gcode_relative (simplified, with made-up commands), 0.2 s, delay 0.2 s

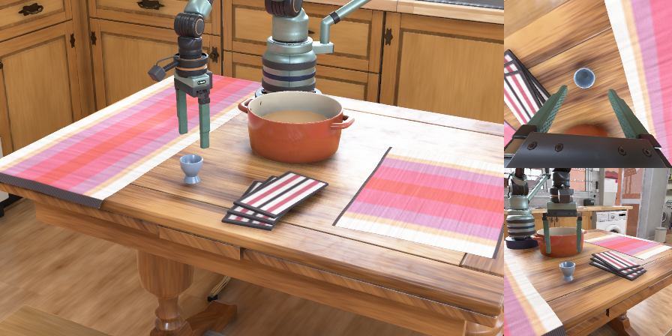R 333 -330 856, -1 1 -100, -96 -28 1, 80. Camera 1793 -658 1458, -87 27 -41, 30 96 0

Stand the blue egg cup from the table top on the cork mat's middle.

G91 G1 X-0.3 Y0.0 Z-2.4
